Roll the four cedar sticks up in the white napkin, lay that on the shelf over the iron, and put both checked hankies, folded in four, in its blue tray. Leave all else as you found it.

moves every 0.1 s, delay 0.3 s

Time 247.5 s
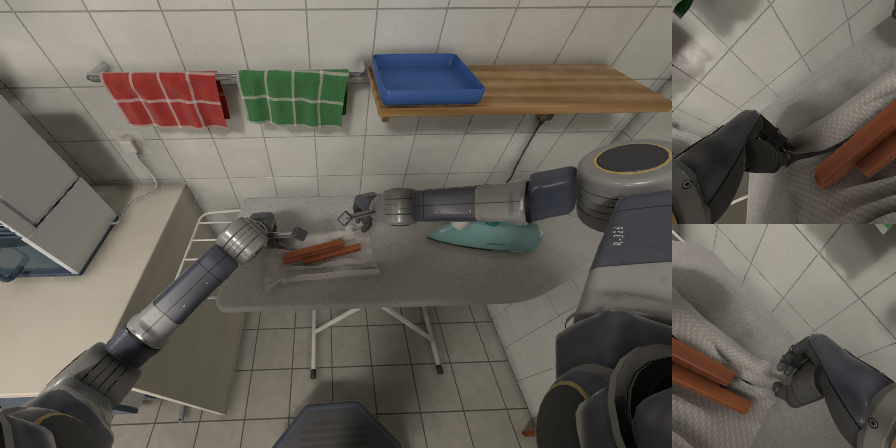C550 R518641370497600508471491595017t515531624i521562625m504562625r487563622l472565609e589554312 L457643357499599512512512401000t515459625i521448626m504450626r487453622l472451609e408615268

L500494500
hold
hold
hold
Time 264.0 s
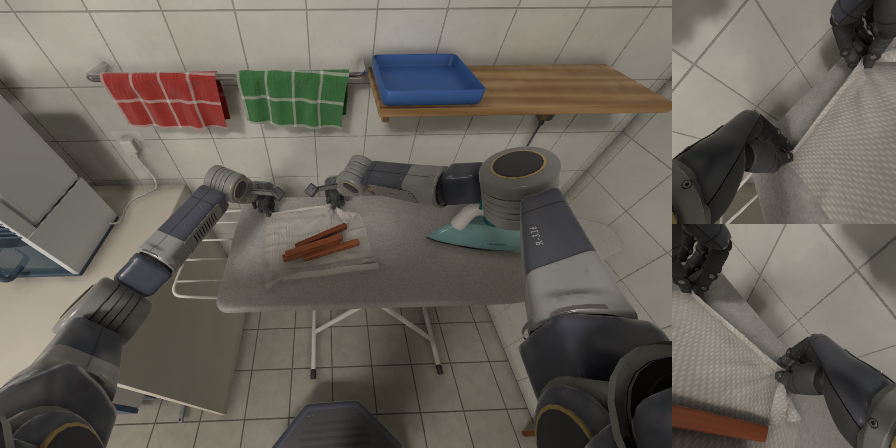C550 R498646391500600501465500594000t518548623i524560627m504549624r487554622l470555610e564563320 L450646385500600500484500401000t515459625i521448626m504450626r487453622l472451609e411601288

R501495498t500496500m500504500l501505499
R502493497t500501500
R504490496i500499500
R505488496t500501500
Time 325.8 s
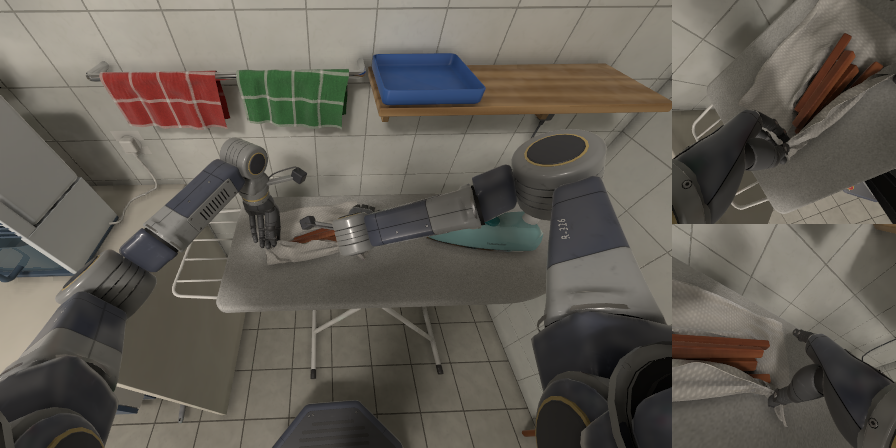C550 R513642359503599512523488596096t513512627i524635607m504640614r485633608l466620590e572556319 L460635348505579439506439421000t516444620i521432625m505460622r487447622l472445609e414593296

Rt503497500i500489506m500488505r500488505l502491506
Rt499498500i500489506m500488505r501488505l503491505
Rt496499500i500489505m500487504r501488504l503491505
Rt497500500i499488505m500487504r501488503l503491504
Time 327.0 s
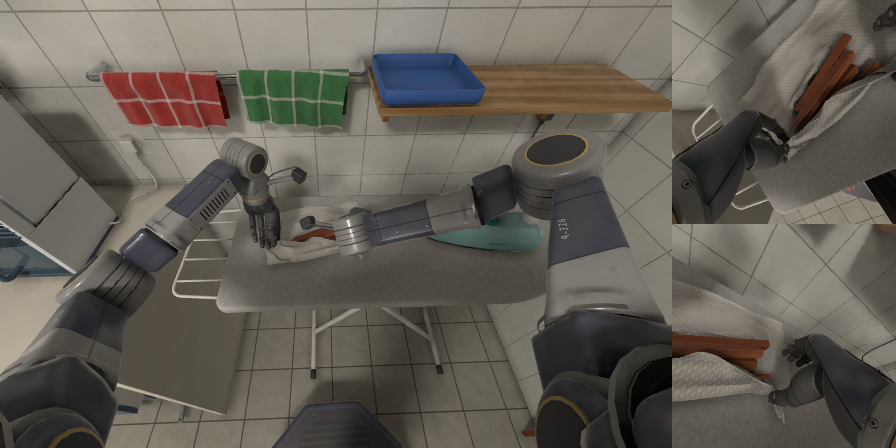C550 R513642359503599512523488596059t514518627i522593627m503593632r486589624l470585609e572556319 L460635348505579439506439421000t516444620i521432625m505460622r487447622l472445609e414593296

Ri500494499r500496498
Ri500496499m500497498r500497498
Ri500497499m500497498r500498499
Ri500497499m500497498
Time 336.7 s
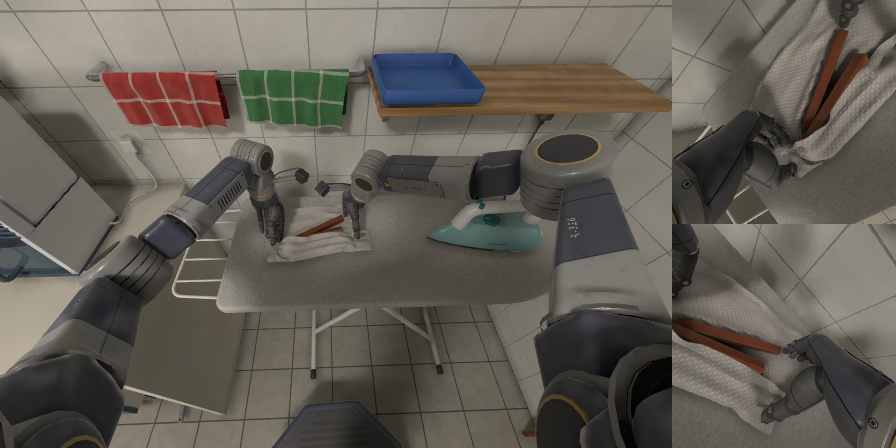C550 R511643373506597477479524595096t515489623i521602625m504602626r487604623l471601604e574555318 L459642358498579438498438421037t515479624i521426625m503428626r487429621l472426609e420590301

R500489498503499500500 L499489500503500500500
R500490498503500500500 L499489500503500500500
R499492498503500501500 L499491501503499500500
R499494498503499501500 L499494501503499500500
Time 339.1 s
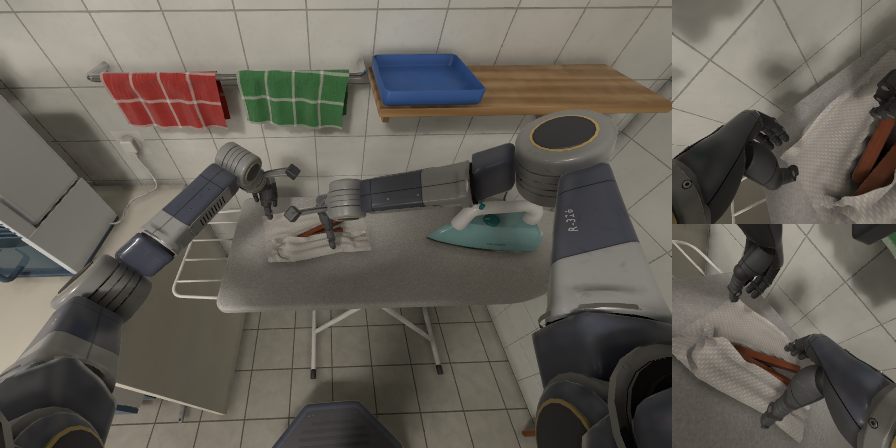C550 R493636362500600500473500596096t515487623i521606624m504606625r487607622l472604602e570550319 L454636380501599488506488401040t515481624i521426625m504426625r487426622l472424609e412594294

R498501497501499500500 L500500499504500500500
R499502497 L500499499
R500505498
R500506498
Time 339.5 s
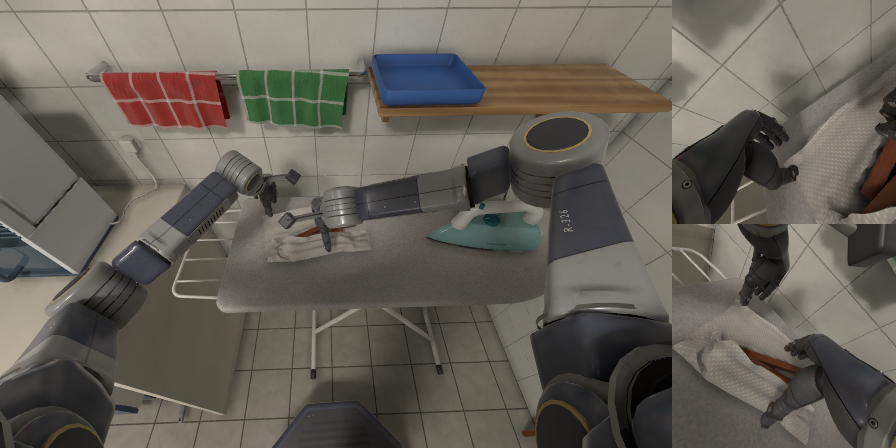C550 R491636360499600504472496596096t515487623i521606624m504606625r487607622l472604602e569550319 L454636382500600499508499400040t515481624i521426625m504426625r487426622l472424609e410596292

R500508498
R499509498
R499510498
R500511498
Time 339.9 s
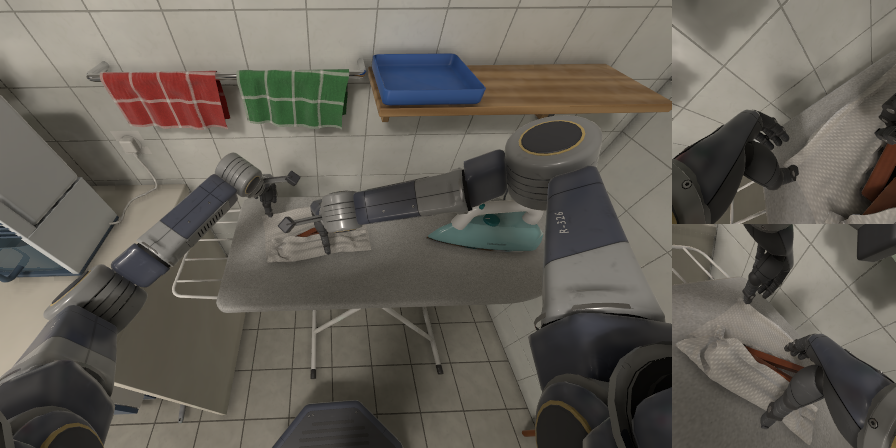C550 R490638360499600504471496596096t515487623i521606624m504606625r487607622l472604602e568552320 L453636382500600500507500400040t515481624i521426625m504426625r487426622l472424609e410596291

R501512499
R501511499
R500506499
hold
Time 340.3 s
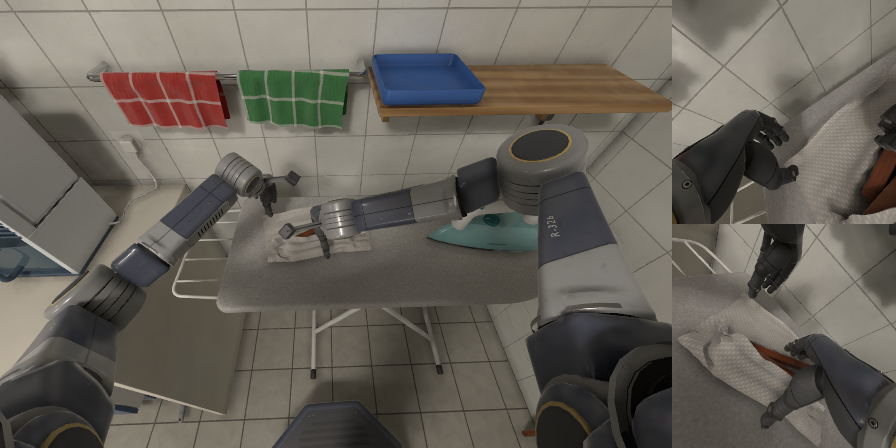C550 R490643359499600504471496596096t515487623i521606624m504606625r487607622l472604602e567555320 L453636382500600500507500400040t515481624i521426625m504426625r487426622l472424609e410596291

hold
hold
hold
R501500498t500512502i500492501m500491500r500491500l500494503
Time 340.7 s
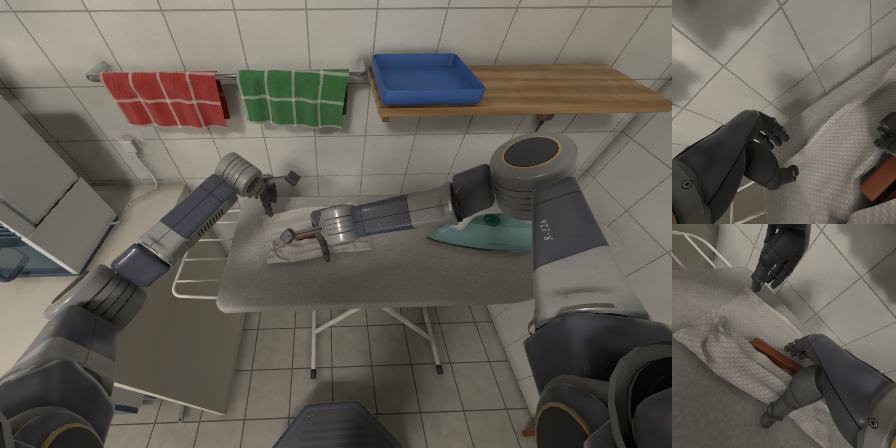C550 R490646359499600504471496596096t515487623i521606624m504607625r487607621l472604602e566557320 L453636382500600500507500400040t515481624i521426625m504426625r487426622l472424609e410596291

R501500497t500516502i500488501m500488500r500488500l500491505
R502500496i500487501m500488500r500488500
R502499496500501500500i500488500m500488500r500488500l501494503
R501499496t500506500i500488500m500488500r500488500l501491503
R500499496t500500498i500501500m500488500r500488500l500490502
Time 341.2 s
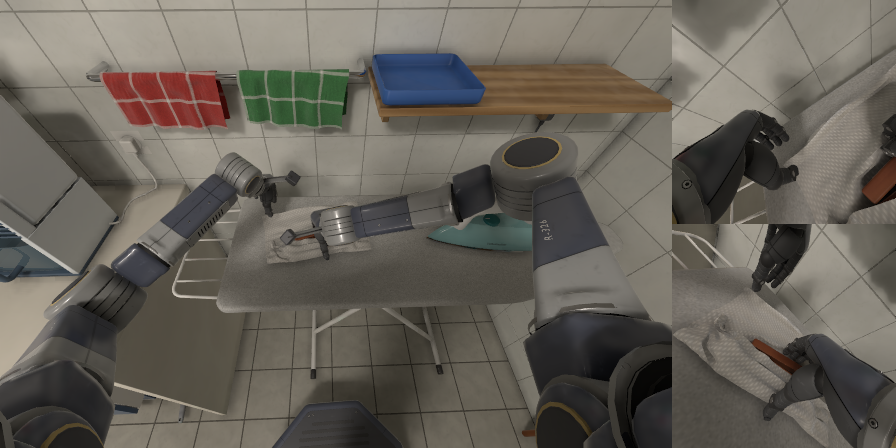C550 R490646359499600504471496596082t515499624i521596625m504597625r487597622l472598606e567557320 L453636382500600500507500400040t515481624i521426625m504426625r487426622l472424609e410596291

R500500496t500501498m500488500r500489500l500489501
R501500497501500500500t500509500m500502500r500495500l500493500
R502499497t500512500r500501500l500495500
R502499496t499504500i500498500m500497499r500502500l500501500
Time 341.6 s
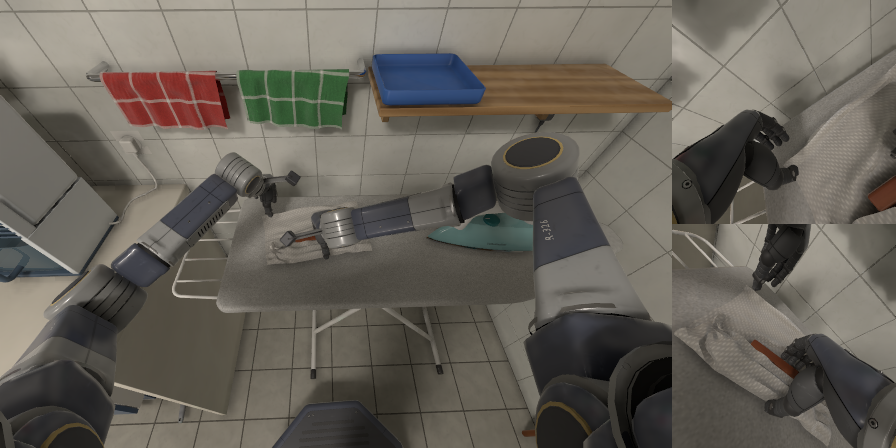C550 R490646358499600504472496596069t515503625i521589626m504584626r487582622l473586609e567557320 L453636382500600500507500400040t515481624i521426625m504426625r487426622l472424609e410596291

R501500496t499506500i500496500m500493499r500499500
R501500496t500507500i500494500m500491499
R501500496t500506500i500497500l500499500
R501500496500501500500m501492499l500499500
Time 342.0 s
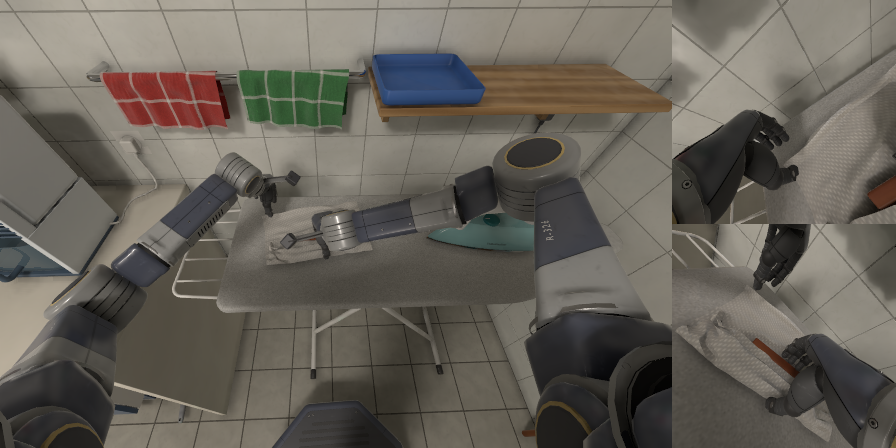C550 R491646357499600505472495596067t516507624i521590626m504587626r487581622l472581609e567558320 L453636382500600500507500400040t515481624i521426625m504426625r487426622l472424609e410596291

R501500496i500498500
R501500496
R501500496
R501500496i500498500r500499500
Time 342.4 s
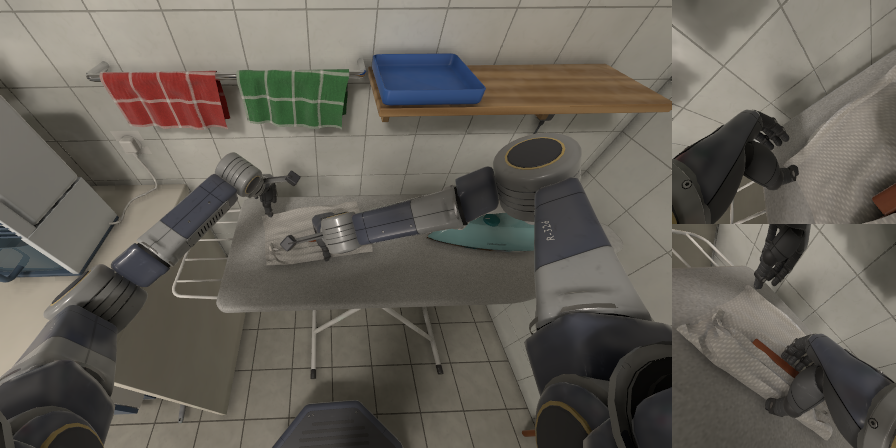C550 R491646356499600505473494596066t516506624i521588626m504586626r487581622l472582609e568558320 L453636382500600500507500400040t515481624i521426625m504426625r487426622l472424609e410596291

hold
hold
Ri500498500
hold
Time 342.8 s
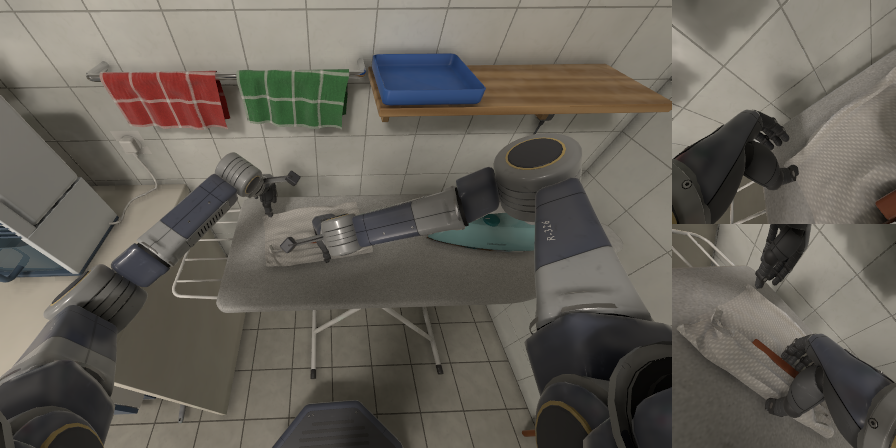C550 R491646355499600505473494596066t516506624i521588625m504585626r487580622l472582609e568558320 L453636382500600500507500400040t515481624i521426625m504426625r487426622l472424609e410596291

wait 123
Lt500499500i500501500r500501500l500501500
Rt499506500m500494499r500501500l500501500 L501498496500501500500t500497500
Rt499502500i500501500m500499500r500505500l500506500 L501497493500502500500t501491499i500504500m500502500
Rt499498500i500503500m500505500r500510500l500508500 L501498491500503500500t500497500i500502500m500501500r500501500
Rt499497500i500504500m500506500r500510500l501507499 L501498490500503500500t500501500i500499500m500501500
Rt500496500m500506500r500507500 L501498490500503500500i500498500
Rt500498500i500501500m500503500l500503499 L501498490500503500500i500499500
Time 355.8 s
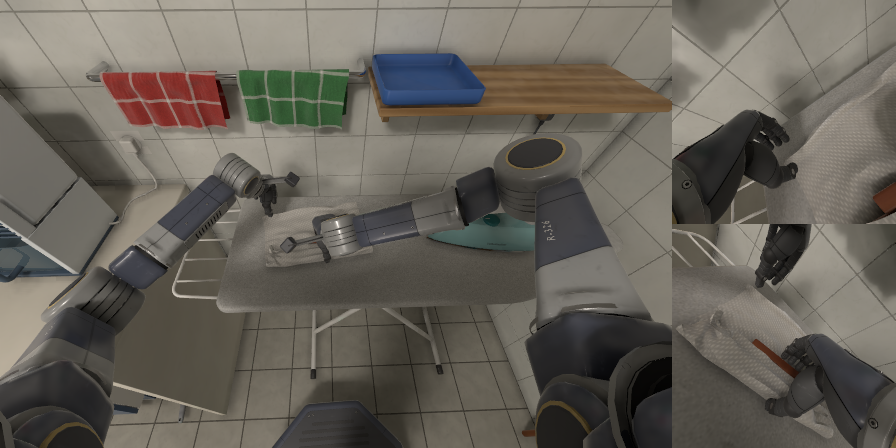C550 R491646355499600505473495596067t515506624i521588625m504586625r487583622l472586609e568558320 L454635380500600500505500400033t516475624i521429625m504427625r487427622l472425609e409596290

R501496499 L501498490500503500500
R500493499499500500500m500499500 L501498489500503500500
R500491500498500500500 L501499489500503500500
R501489500498500500500 L501499489500503500500
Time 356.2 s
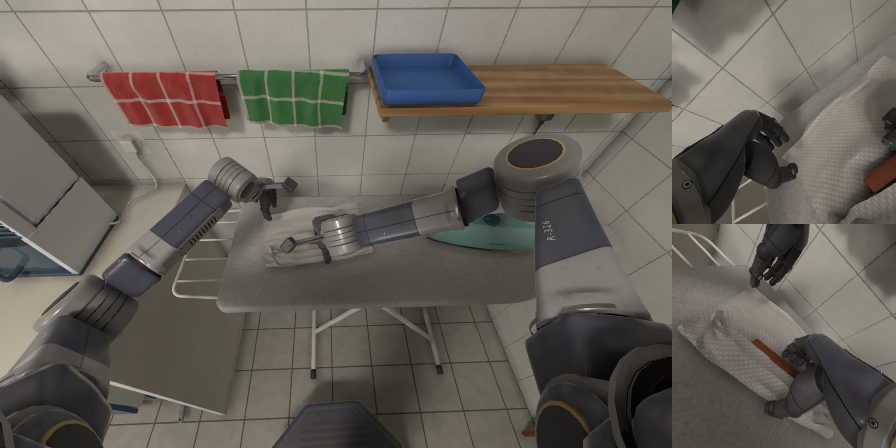C550 R491646354499600505473495596075t515502624i521591625m504592625r487592622l473590609e568558320 L454635376500600500501500400036t515478624i521428625m504427625r487427622l472425609e407598288

R501488501 L501499488500503500500
R501488500499500499500 L501499488500503500500
R502491500498500499500 L502499488500503500500e495501494
R501494501498500500500 L502500487500504500500e494501494
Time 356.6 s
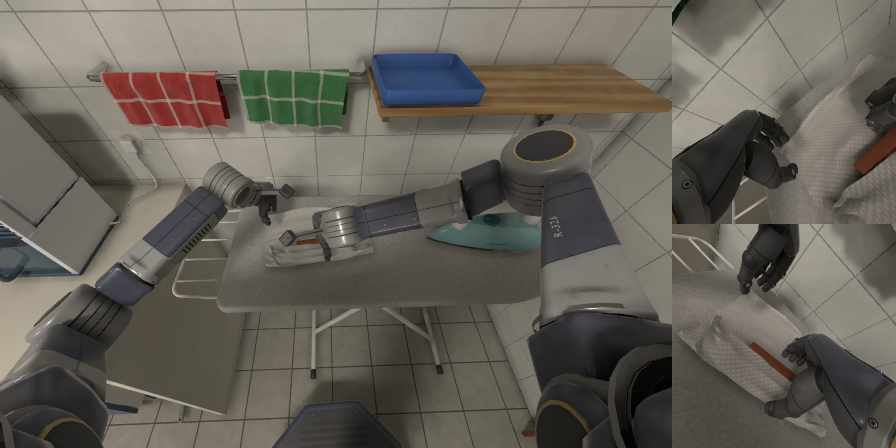C550 R491642355499600503473497596074t515502624i521591625m504591626r487592622l472593608e569555320 L454634372500600500496500400036t515478624i521428625m504427625r487427622l472425609e406599285

R501496503498500500500 L502500487500504500500
R502498504498500499500 L502500487500503500500
R504499507498500499500 L502500486500504500500
R504500509497499499500 L502501486500504500500
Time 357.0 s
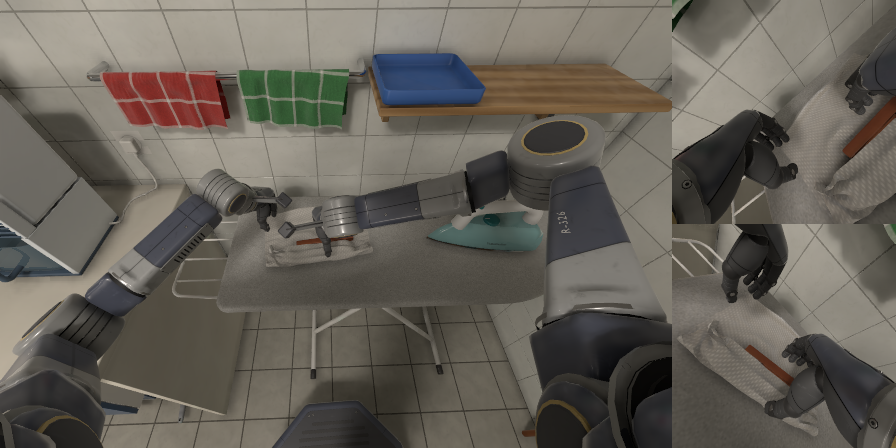C550 R492638355500600500473500596074t515502624i521591625m504591626r487592622l472593608e569551320 L455634367500600500490500400036t515478624i521428625m504427625r487427622l472425609e403600281

R505500512497499500500 L503501486500504500500
R505500515498500500500 L503501485500504500500
R506500517498500499500 L504501485500503500500
R507501518497499499500 L504502484500503500500
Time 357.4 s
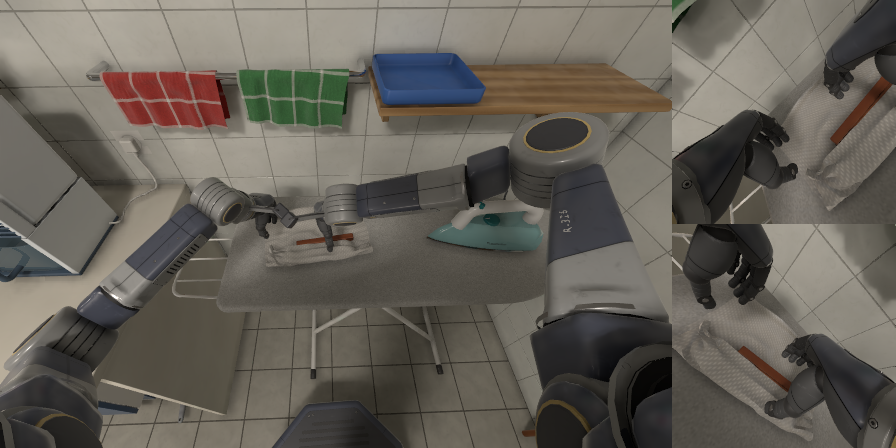C550 R493638359501600496472505596074t515502624i521591625m504591626r487592622l472593608e569550319 L456635361500600500485500401036t515478624i521428625m504427625r487427622l472425609e402603277

R507501519 L504502484500504500500
R507501518498500500500 L503502485500504500500e496500493
R504500511 L503501490e497498497
Le500499500
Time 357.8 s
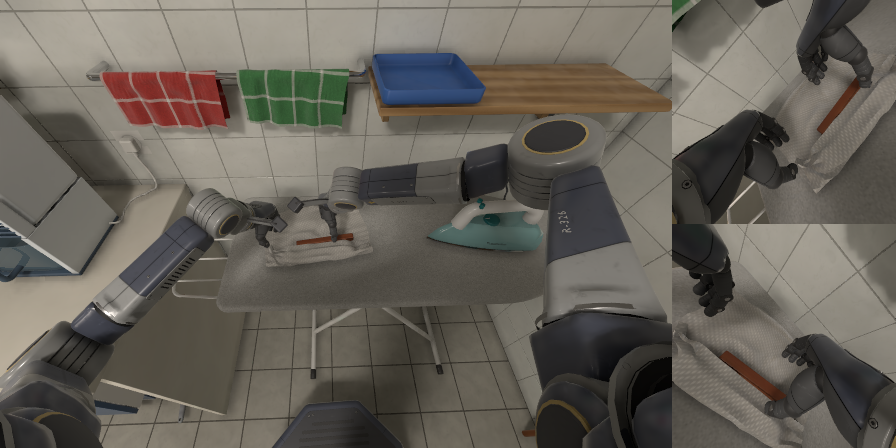C550 R496639367502600491472509596074t515502624i521591625m504591626r487592622l472593608e569551320 L457636354500600501479501402036t515478624i521428625m504427625r487427622l472425609e401605272

hold
hold
R501500499 L500499499500507500500t500497500i500504500m500504500r500504500l500505500
R502500500501500500500 L499499500500514500500t500496500i500505500r500505500
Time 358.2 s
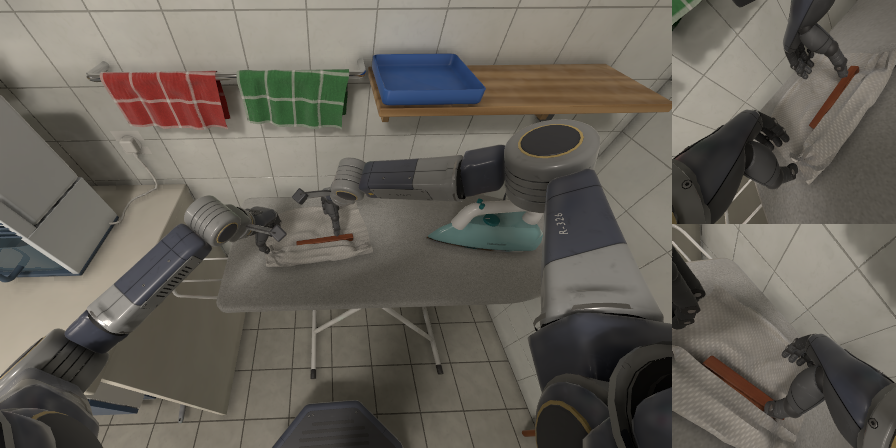C550 R497639371502599490472511595074t515502624i521591625m504591626r487592622l472593608e568553320 L458637351500600500477501403036t515478624i521428625m504427625r487427622l472425609e399606270

L498500500500516500500i500505500m500505500l500504500
R502500499501500500500 L499500500500515500500t500501500i500501500m499500500r500502500
R502500499 L500500500500515500500t500493499i500504499m500502500
R502500499501500500500 L500500500500516500500t500498500i500501500
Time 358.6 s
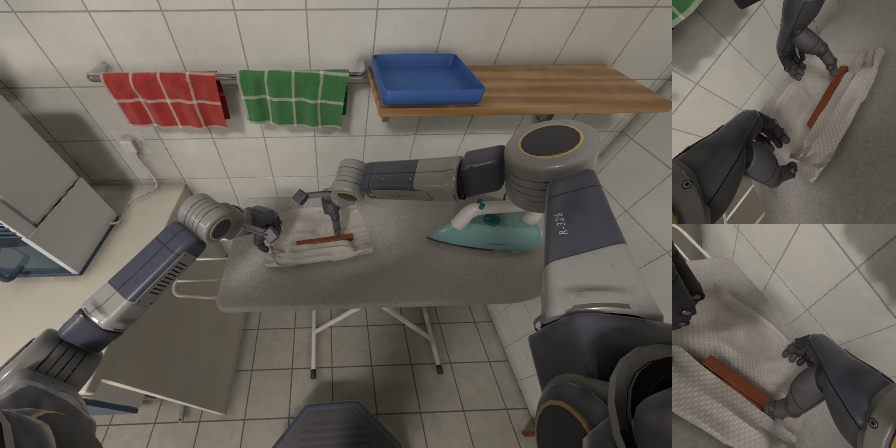C550 R497640372502600491472510595074t515502624i521591625m504591626r487592622l472593608e569553320 L458637351500600500464500407029t515475624i521432625m504431625r487431622l472429609e398605269

R502500499 L500499500500516500500t500494499i500504499
R502501499501500500500 L500500499500516500500t500502500i500499500m499500500
L500501499500515500500t500502501m499500500
R501501499501500501500 L499500500500515500500e498492507
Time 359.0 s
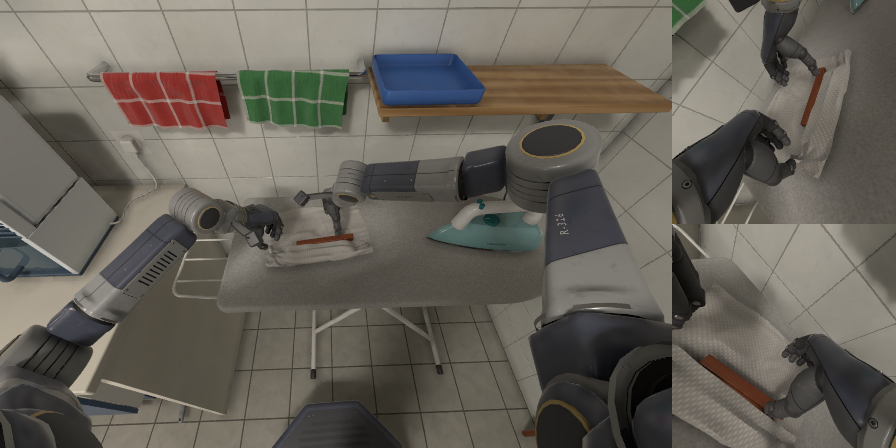C550 R498640372502600492472509596074t515502624i521591625m504591626r487592622l472593608e569553320 L457637352500600500442500418023t515472624i521434625m504433625r487432622l472430609e396602270

R502501499 L500500500500516500500
R502501499501500500500 L500501499500516500500m501500500
R501501500 L500501499500516500500
R500501499501500500500 L500501500500516500500
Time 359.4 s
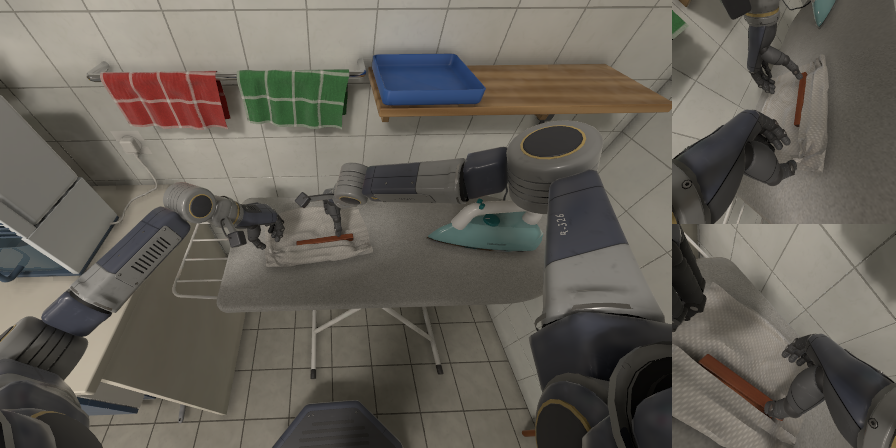C550 R498641372502600493472507596074t515502624i521591625m504591626r487592622l472593608e570553320 L457637352500600500424500435025t515473624i521434625m503433625r487432622l472430609e395599272

R501501499 L500501500500515500500
R501501499501500501500 L500501499501515500500
R501501499502500501500 L501502499501516500500
R501502499 L501502499500516500500e505492514
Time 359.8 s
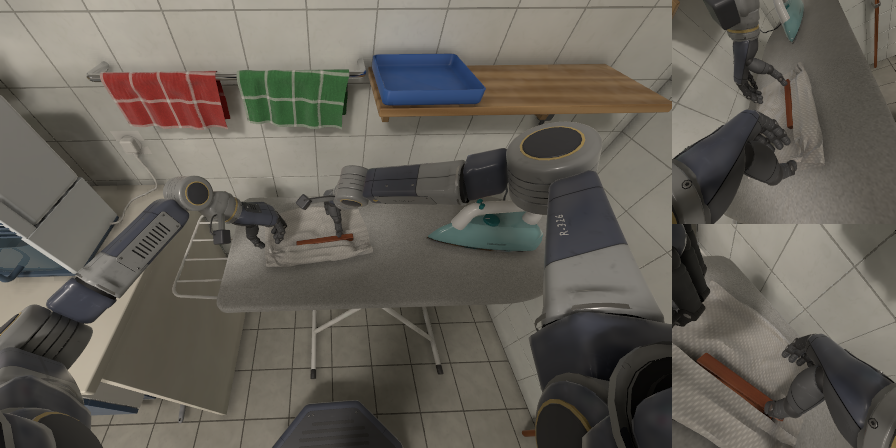C550 R498641372502600494472506596074t515502624i521591625m504591626r487592622l472593608e570553319 L457638352500600500411500455025t515473625i521434625m504433625r487432622l472430609e396597276

R501502499501500500500 L500502499500516500500
L500502500500514500500
R500501498 L501502500500508500500
R501502498 L500504499
